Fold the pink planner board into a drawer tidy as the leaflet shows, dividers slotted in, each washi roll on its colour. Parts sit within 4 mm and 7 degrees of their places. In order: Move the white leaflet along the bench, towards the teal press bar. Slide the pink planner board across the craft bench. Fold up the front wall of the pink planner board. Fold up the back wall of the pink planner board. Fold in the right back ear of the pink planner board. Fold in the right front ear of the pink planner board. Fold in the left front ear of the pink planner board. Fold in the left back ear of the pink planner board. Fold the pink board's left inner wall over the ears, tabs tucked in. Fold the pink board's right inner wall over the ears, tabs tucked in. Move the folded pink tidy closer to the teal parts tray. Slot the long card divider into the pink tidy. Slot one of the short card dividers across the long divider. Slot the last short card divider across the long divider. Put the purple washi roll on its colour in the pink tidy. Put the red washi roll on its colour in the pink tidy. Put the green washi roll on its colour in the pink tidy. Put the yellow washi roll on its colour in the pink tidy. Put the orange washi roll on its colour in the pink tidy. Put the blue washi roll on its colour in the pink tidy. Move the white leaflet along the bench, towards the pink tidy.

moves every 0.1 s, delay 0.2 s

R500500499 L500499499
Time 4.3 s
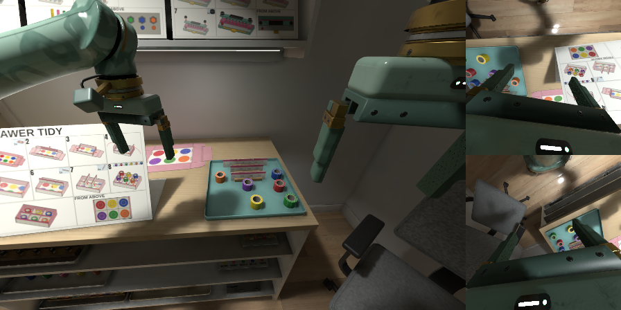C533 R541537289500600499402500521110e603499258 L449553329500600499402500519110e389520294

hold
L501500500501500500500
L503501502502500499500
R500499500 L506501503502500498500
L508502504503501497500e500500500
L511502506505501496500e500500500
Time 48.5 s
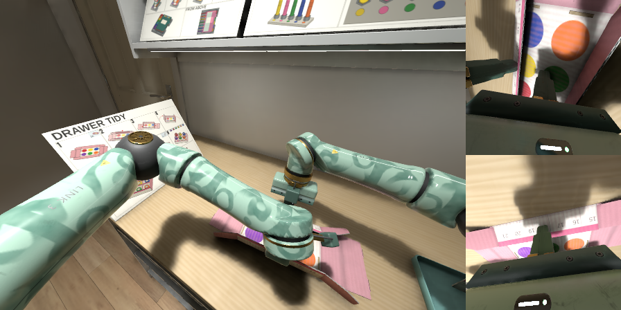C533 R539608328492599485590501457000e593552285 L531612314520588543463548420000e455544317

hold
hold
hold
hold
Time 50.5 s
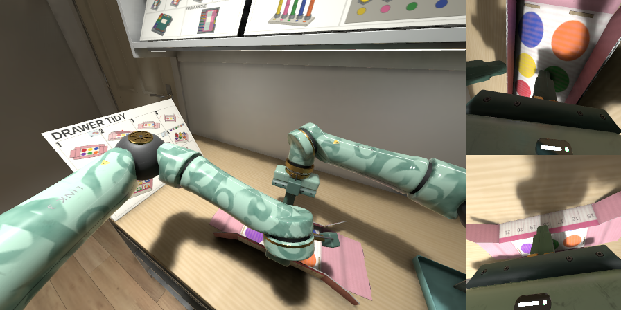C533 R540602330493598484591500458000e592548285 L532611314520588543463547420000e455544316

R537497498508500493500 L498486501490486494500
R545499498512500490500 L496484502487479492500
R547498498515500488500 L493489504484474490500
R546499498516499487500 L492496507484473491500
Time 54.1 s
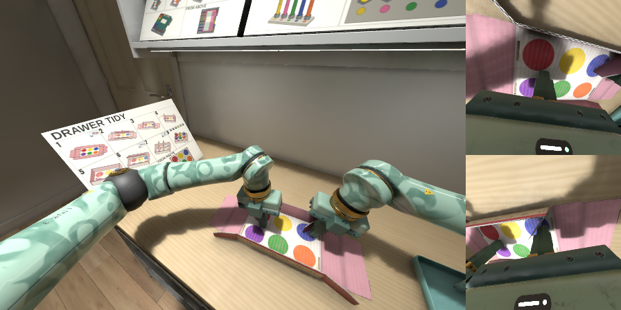C533 R555610316480597509588522458000e620556261 L521612322519598491589479459000e440566316

R517494477497500493500
R526476477496500491500
R525461484495500490500
R508471476493500493500
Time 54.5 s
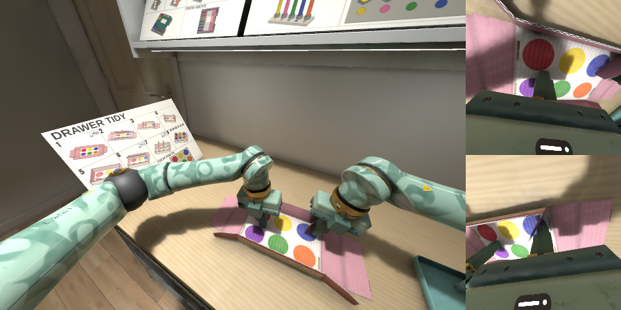C533 R558608313486599506589515457000e619554262 L521612322519598491589479459000e440566316

R489490462490500496500
R480500454489499498500
R478501452489499498500
R479500452490500498500
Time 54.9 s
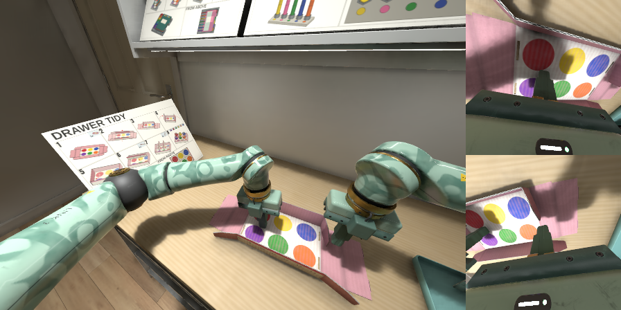C533 R559598300495600496590503457000e621546261 L521612322519598491589479459000e440566316

R480503454489500499500
R484517465489499499500
R491529476490499499500
R505522490497500499500
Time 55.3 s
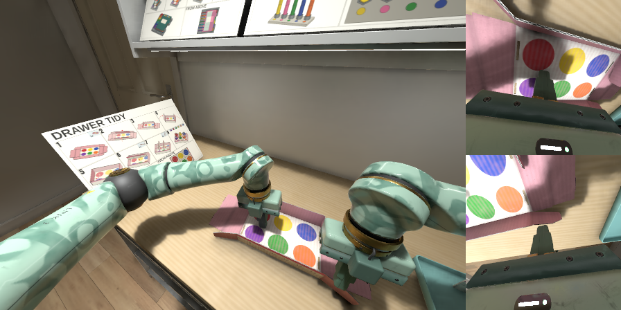C533 R551600281497598481590495458000e619548263 L521612322519598491589479459000e440566316

R518507502504500499500
R522500510507500499500
R520499515508500500500
R516500520509500500500
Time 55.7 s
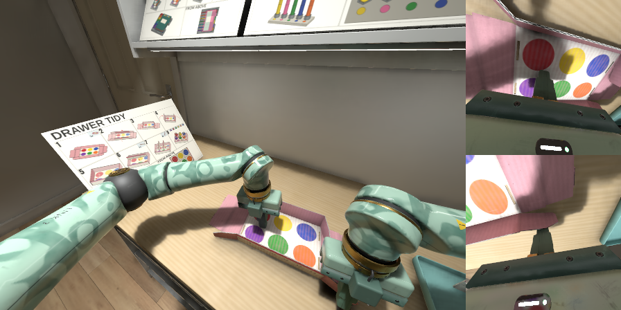C533 R554607278499598480590492458000e620552261 L521612322519598491589479459000e440566316

R511502522509500499500
R505503525510500501500
R499505528511500504500
R492506527509501507500
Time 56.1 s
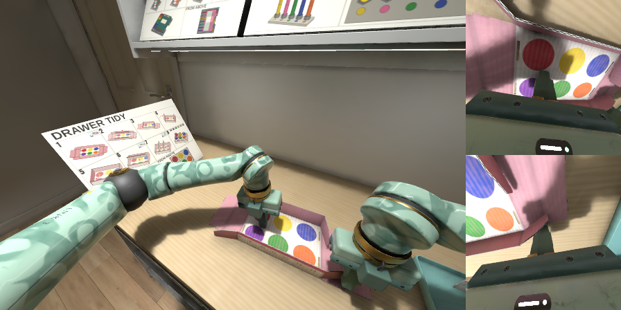C533 R560607286499600493590498457000e624550256 L521612322519598491589479459000e440566316

R487506524507501509500
R484504519506500510500
R483503513505500509500
R481501508504500506500
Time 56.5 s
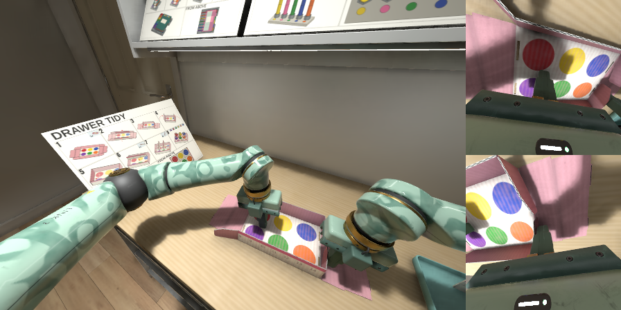C533 R556610297488599505589513457000e624554256 L521612322519598491589479459000e440566316

R478500504502500504500
R476500498
R481500494
R505499498500500499500
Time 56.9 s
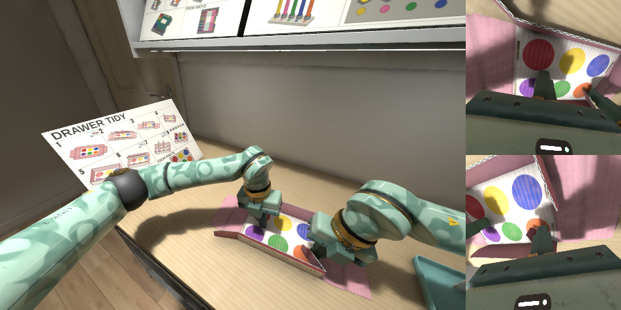C533 R547610300480598510588522458000e621558258 L521612322519598491589479459000e440566316

R529494502499500498500
R534476494498500498500
R524462487498500497500 L500504499
R502473502e499481505 L499487499499501503500
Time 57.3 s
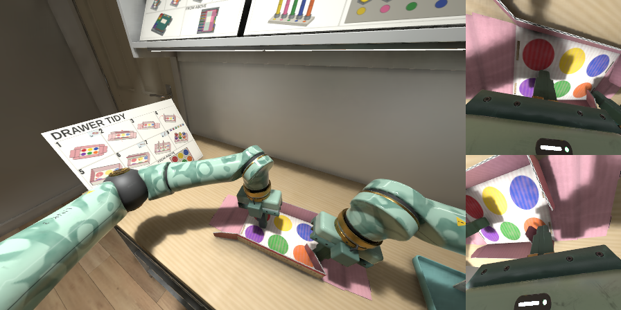C533 R552608299482598509588520458000e622557258 L521612322519598491589479459000e440566316

R483494523500500500500 L497468498498501506500
R475505532 L487461492498501510500
R477508528500500501500 L475468483497501513500
R483515519501500501500 L465482476497502514500
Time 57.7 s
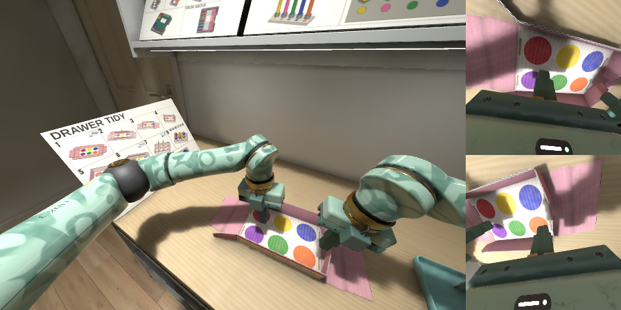C533 R551600303483598508589519457000e622550258 L520603321512599489590484459000e441560316

R490522512 L459495472496502515500
R495523506501500501500 L456502471496502515500
R498520502 L458505472497501514500
R500517500501500501500 L467518477497501509500
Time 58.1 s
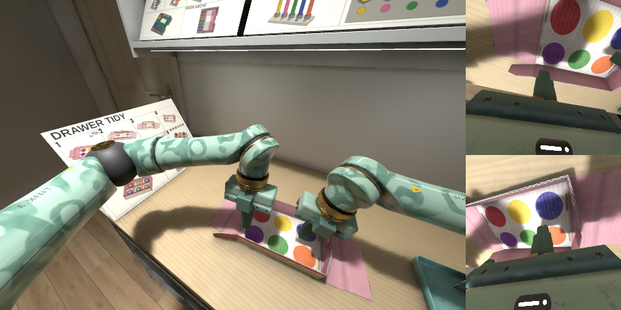C533 R545607311482598508588519458000e615554267 L505597311492598485591501458000e438550318

R500513499 L478530484498501504500
R500507500 L488523492
hold
L500501500
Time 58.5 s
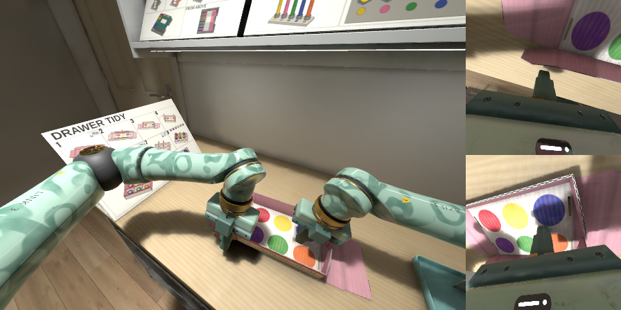C533 R545612311481598509588521458000e615558266 L493604303481597482590509456000e431553317

hold
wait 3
L501500501
hold
hold
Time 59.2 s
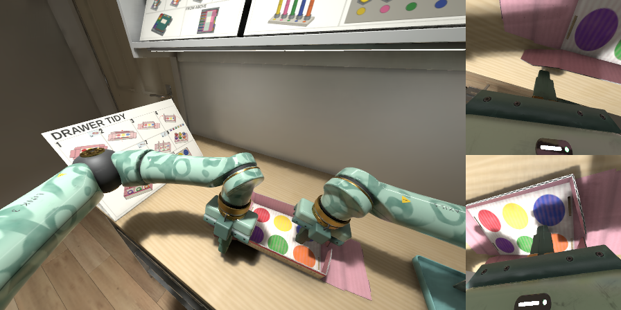C533 R545612311481598509588521458000e615558266 L492606303481596482589510456000e430554317

hold
R500507500 L495500510502500498500
L492500520505500495500
L494500525506500494500e483502497
L500500526506500494500
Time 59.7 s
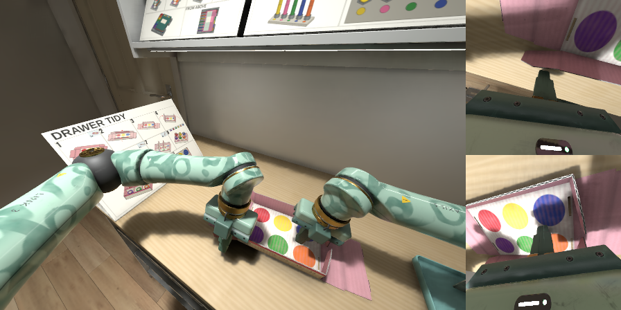C533 R544612311481598509588521458000e615558267 L491606304482597483589509456000e429554317

L505501524506499494500
L510502522506500493500
L516503520505500491500
L522504517504500489500
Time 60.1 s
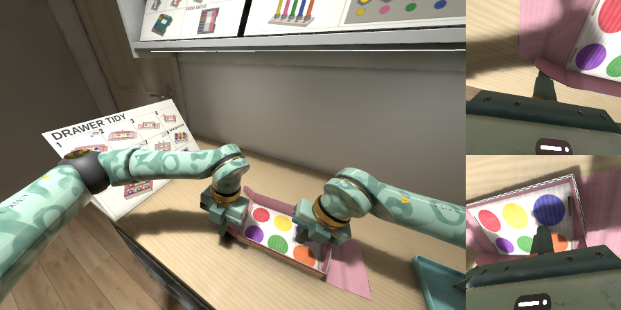C533 R545612311481598509588521458000e615558267 L491607315491599492590505457000e423555316

L525506510501499489500
L527506505498499489500
L525505500496500490500
L521503496496500490500
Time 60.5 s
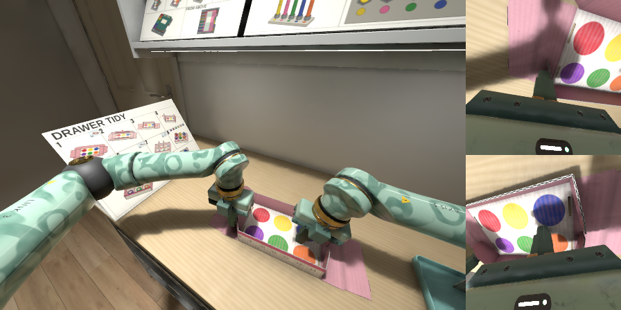C533 R545612311481598509588521458000e615558266 L499609322506600496590493458000e424559316

L519501491497500493500
L517500485498500496500
L513501480
L507500482
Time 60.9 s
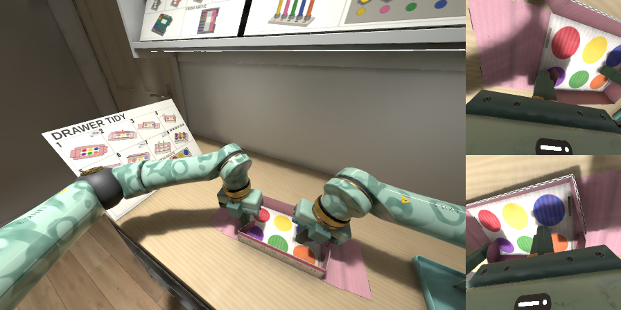C533 R545612311481598509588521458000e615558266 L509610320519598491589479458000e428565315

L496499503502500503500
L483494523503500507500
L474476522504500509500
L475462513505501509500
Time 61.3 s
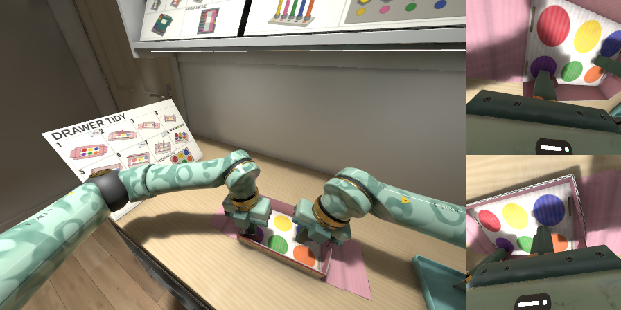C533 R545612311481598509588521458000e615558267 L512610314520598491588478458000e430565315

L493471522507500507500
L514489538508500504500
L523499547509500503500
L524501548510499502500
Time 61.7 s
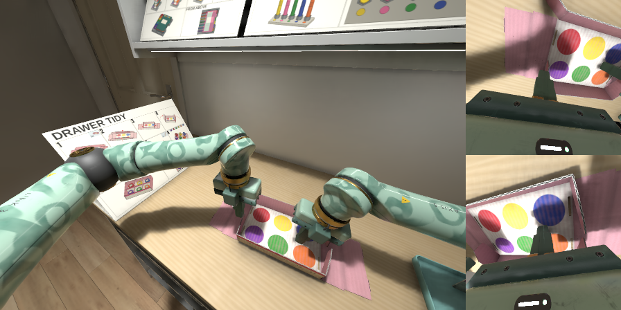C533 R545612311481598509588521458000e615558267 L503599323508600498590492457000e428552317

L525500548511499501500
L524503545511500501500
L519516537511500501500e528510498
L511528525510500501500
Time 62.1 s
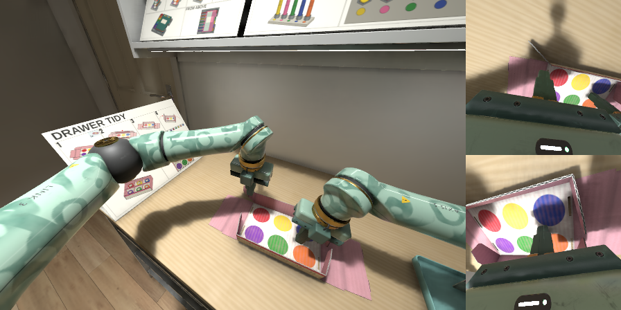C533 R545612311481598509588521458000e615558266 L514598344503599513591502458000e442548318

L496522513505500501500
L483508502499500500500
L477501493495500500500
L477500487492500500500
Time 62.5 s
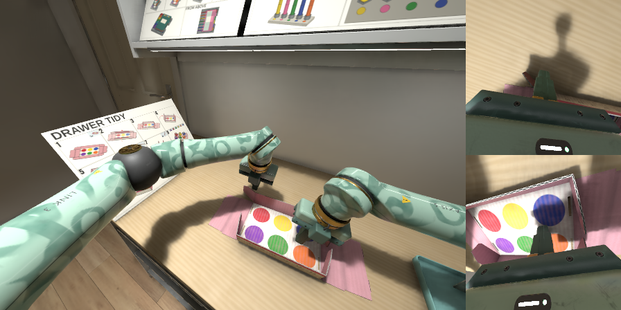C533 R544612311481598509588521458000e615558266 L517606356501597524590509458000e449552317

L481501483491500501500
L486502480490500501500
L493503477489500500500
L498505474489500498500
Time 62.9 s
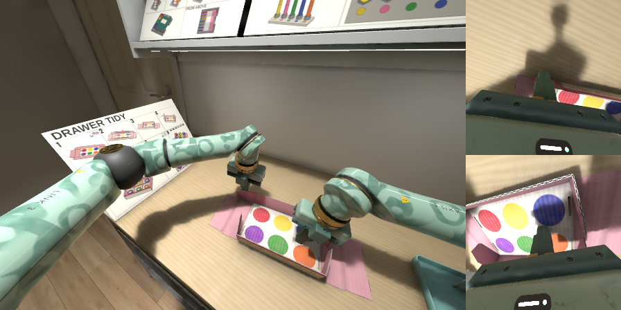C533 R545612311481598509588521458000e615558266 L508606351501599514590505458000e440552318

L505507473490500494500
L512506475492500491500
L516505480493501490500
L518504485494501490500
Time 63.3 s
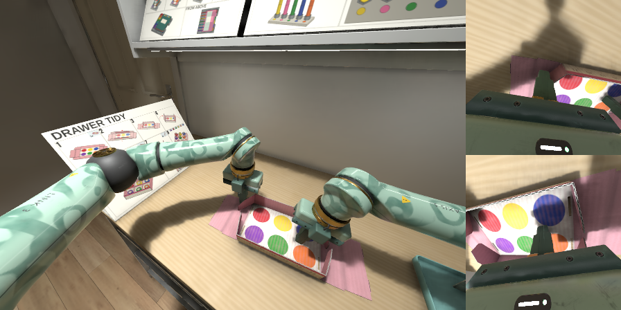C533 R545612311481598509588521458000e615558266 L507608341503600501590498457000e435555318

L520503490496500492500
L523502495498500495500
L525501502499500498500
L521500506
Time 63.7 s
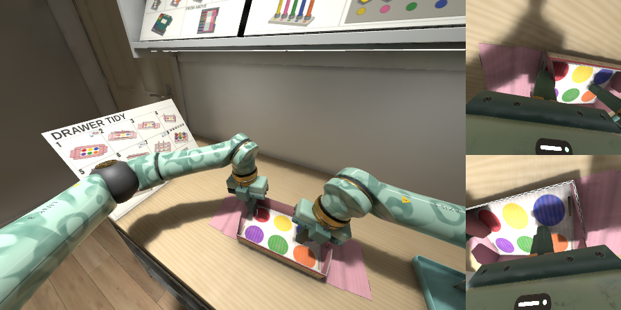C533 R545612311481598509588521458000e615558266 L515610333519598491588480458000e435562317

L496498502500500501500
L472494499501500502500e474499500
L465476506502500502500
L470462514502499504500
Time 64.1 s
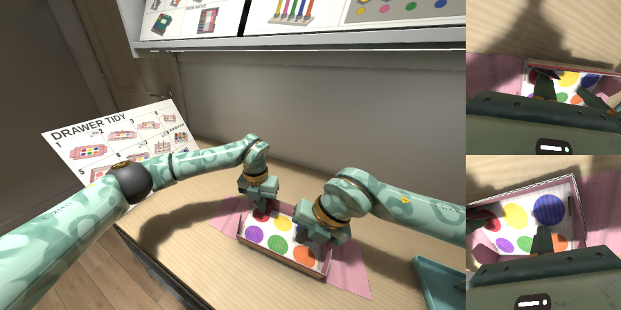C533 R544612311481598509588521458000e615558266 L520610333519598490588478458000e441561317

L469471513501492507500
L464489508500485508500
L464499505501479510500
L466501504503475511500
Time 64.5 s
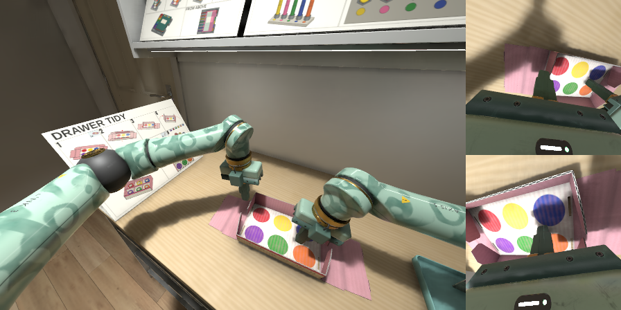C533 R544612311481598509588521458000e615558267 L506598337514599494591485462000e431554317

L468502504504474511500
L470505504505474511500
L475513504506473511500
L481520503506475510500
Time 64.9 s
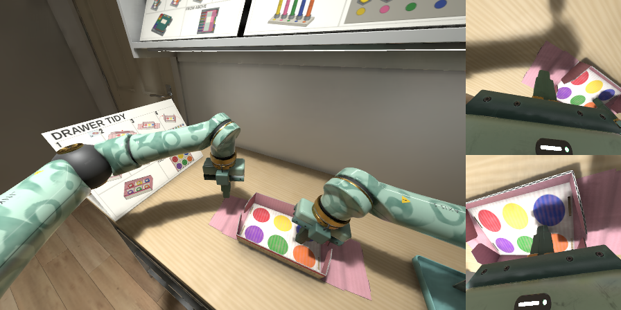C533 R545612311481598509588521458000e615558266 L492598339501600500600499495000e423551316

L489524502505482507500
L496524501503490504500
L500520500
L500516500500499500500
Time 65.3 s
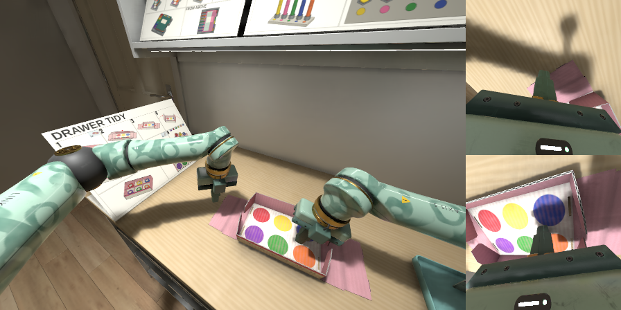C533 R545612311481598509588521458000e615558266 L483606340486599507595511531000e421553316

L500509500
hold
hold
hold
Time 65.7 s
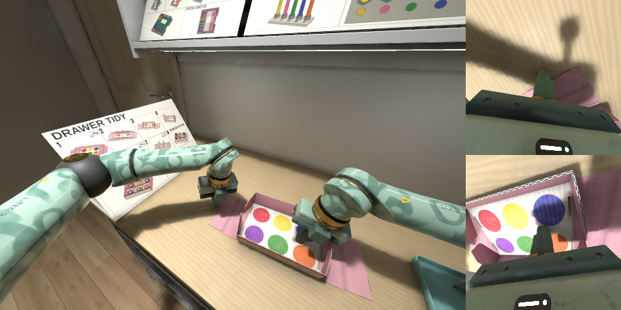C533 R545612311481598509588521458000e615558267 L483612340485599507593512534000e422556316

hold
L502502499
L504502498
L505501497500500500500
L505501497
L504499498
L504497499
